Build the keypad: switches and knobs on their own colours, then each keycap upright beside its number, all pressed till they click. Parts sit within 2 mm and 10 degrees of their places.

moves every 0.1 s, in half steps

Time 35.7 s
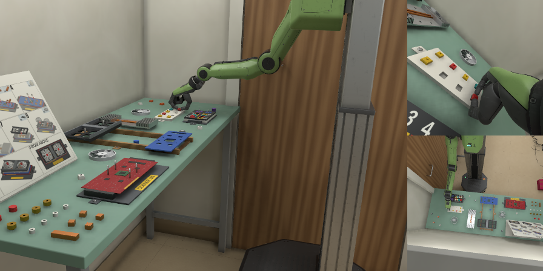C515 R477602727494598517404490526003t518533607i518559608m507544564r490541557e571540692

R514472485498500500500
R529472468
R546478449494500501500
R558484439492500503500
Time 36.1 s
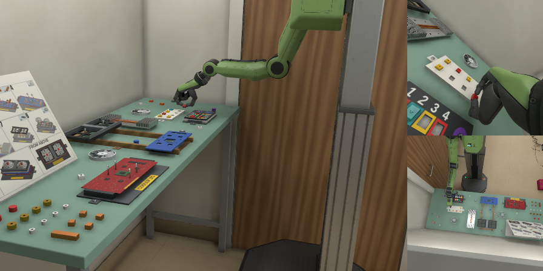C515 R484596719493599514404490527004t517533607i518559608m507545563r490542556e579544688

R566492437492500503500
R566498439492500501500
R551510454494500501500
R532520472496500501500
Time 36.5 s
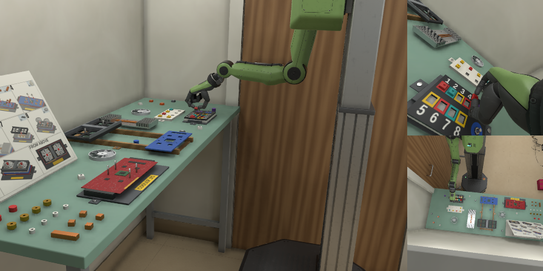C515 R496596708491599509404489527004t517533607i518559608m507545563r490542556e594548680

R514516485
hold
hold
hold
R496506503495506493500
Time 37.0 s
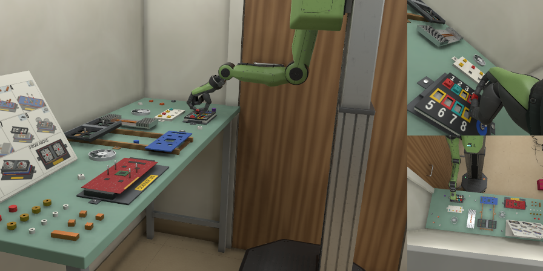C515 R498598706491599508404489527004t517533607i518559608m507545563r490542556e596549679

R495512505490510488500
R497510505492506489500
R500508502
R500506500500500500500
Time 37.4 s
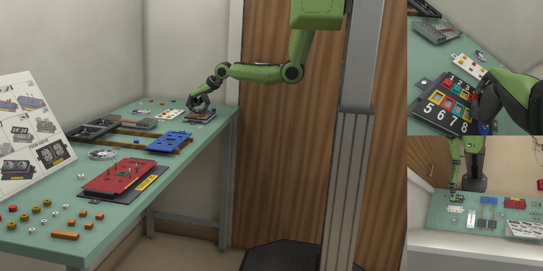C515 R497600707498600504405497532004t517533607i519559608m507545563r490542556e592548680

R500508500
hold
hold
hold
